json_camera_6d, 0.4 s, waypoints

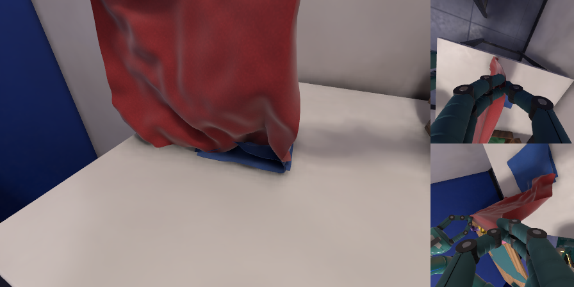R 78 -167 122, -63 40 67, 45 89 -10, 0, tips 0 3 142, 12 0 146, -12 3 148. L -144 -201 228, 10 77 63, 19 -64 75, 0, tips 0 6 146, 12 -5 146, -12 -4 147. Base. Head 26 35. Camera 192, 0 -82 -58
{"right": {"position": [0.078, -0.167, 0.122], "rotation": [0.632, -0.235, 0.738, 0.449, 0.888, -0.101], "gripper": 0.000, "thumb": [0.000, 0.003, 0.142], "index": [0.012, 0.000, 0.146], "middle": [-0.012, 0.003, 0.148]}, "left": {"position": [-0.144, -0.201, 0.228], "rotation": [-0.977, -0.048, 0.208, 0.191, -0.636, 0.748], "gripper": 0.000, "thumb": [0.000, 0.006, 0.146], "index": [0.012, -0.005, 0.146], "middle": [-0.012, -0.004, 0.147]}, "base": [0.000, 0.000, 0.000], "head": [0.451, 0.618]}

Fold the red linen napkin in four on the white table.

{"right": {"position": [0.086, -0.171, 0.139], "rotation": [0.629, -0.245, 0.738, 0.457, 0.884, -0.097], "gripper": 0.000, "thumb": [0.000, 0.019, 0.132], "index": [0.012, -0.016, 0.136], "middle": [-0.012, -0.017, 0.136]}, "left": {"position": [-0.136, -0.205, 0.247], "rotation": [-0.977, -0.049, 0.209, 0.191, -0.638, 0.746], "gripper": 0.000, "thumb": [0.000, -0.009, 0.139], "index": [0.012, 0.005, 0.142], "middle": [-0.012, 0.009, 0.141]}, "base": [-0.001, 0.000, 0.000], "head": [0.451, 0.618]}
